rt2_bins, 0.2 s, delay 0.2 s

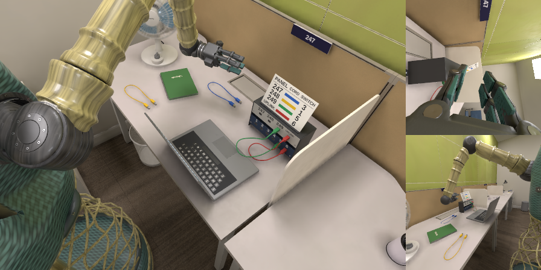R 705 -526 259, -30 -95 -3, -39 9 92, 37. Base. Camera -178 -601 895, 61 15 -78, 25 -97 1

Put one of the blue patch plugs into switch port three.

0 132 130 121 128 110 121 170 128 128 128
